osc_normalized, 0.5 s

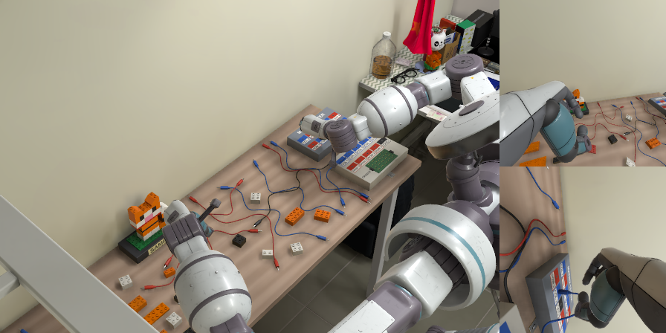R 760 -303 108, 27 -77 -58, 96 26 10, 7, tips 24 39 134, 27 78 135, 9 54 93. L 638 398 278, 0 -58 -82, -100 0 0, 8, tips 25 -38 133, 26 -78 135, 9 -54 93. Camera -244 1157 1560, 50 -54 -68, -74 -67 -1

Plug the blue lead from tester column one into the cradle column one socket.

[-0.209, 0.176, 0.252, 0.304, 0.218, 0.131, 0.87, 0.000, 0.000, 0.000, 0.000, 0.000, 0.000, 0.000, 0.000, 0.000, 0.000, 0.000, 0.000, 0.000, 0.000, 0.000, 0.86, 0.000, 0.000, 0.000, 0.000, 0.000, 0.000, 0.000, 0.000, 0.000]
